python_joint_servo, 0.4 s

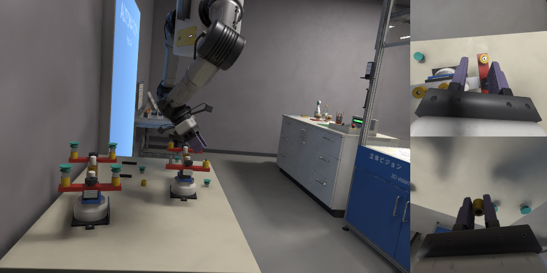R joints -3 25 -83 109 -1 -84 64, 59 -42 110, 0 0 -100, 34 -94 0, 20. L joints 47 56 -115 121 61 -87 45, 133 324 214, -52 37 -77, 57 82 1, 38. Torso joints 693. Base. Camera 599 1258 439, -45 -87 -18, -89 44 10
right.servo_j([-0.059, 0.429, -1.447, 1.901, -0.011, -1.464, 1.112])
right.gripper.move(0.020)
left.servo_j([0.826, 0.972, -2.003, 2.116, 1.068, -1.517, 0.781])
left.gripper.move(0.038)
torso.move(0.693)
base.move(0.000, 0.000, 0.000)

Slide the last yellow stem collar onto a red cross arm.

right.servo_j([-0.129, 0.418, -1.508, 2.160, -0.107, -1.734, 1.147])
right.gripper.move(0.000)
left.servo_j([0.805, 0.780, -1.928, 2.051, 0.986, -1.454, 0.885])
